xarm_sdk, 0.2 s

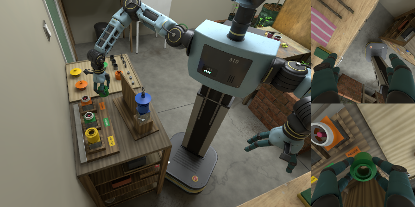R 287 -564 946, 0 0 -100, -93 -36 0, 38, tips 19 -27 130, 19 27 131, -19 27 131, -19 -27 131. L 341 277 1153, 0 0 -100, 0 -100 0, 112, tips 19 66 131, 19 -66 131, -19 -66 131, -19 66 131. Base. Camera 812 89 1708, -59 -33 -74, -54 84 5
right.set_servo_cartesian([287.5, -564.2, 946.3, 179.8, 0.1, -68.9])
right.set_gripper_position(286)
right.move_thumb(19.0, -26.6, 130.2)
right.move_index(18.6, 27.2, 130.6)
right.move_middle(-18.6, 27.3, 130.7)
right.move_ring(-18.6, -26.9, 130.8)
left.set_servo_cartesian([341.2, 277.2, 1152.9, -179.9, 0.1, 0.0])
left.set_gripper_position(850)
left.move_thumb(18.6, 66.1, 131.0)
left.move_index(18.6, -66.1, 131.0)
left.move_middle(-18.6, -66.1, 131.0)
left.move_ring(-18.6, 66.1, 131.0)
base.move(0.0, 0.0, 0.0)

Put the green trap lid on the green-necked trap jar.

right.set_servo_cartesian([340.7, -542.9, 967.5, 180.0, 0.0, -34.2])
right.set_gripper_position(169)
right.move_thumb(18.5, -15.8, 127.5)
right.move_index(18.6, 9.2, 125.6)
right.move_middle(-18.6, 9.3, 125.7)
right.move_ring(-18.6, -8.7, 125.8)
left.set_servo_cartesian([341.3, 277.2, 1152.9, -179.9, 0.2, 0.0])
base.move(0.1, 0.0, 0.0)
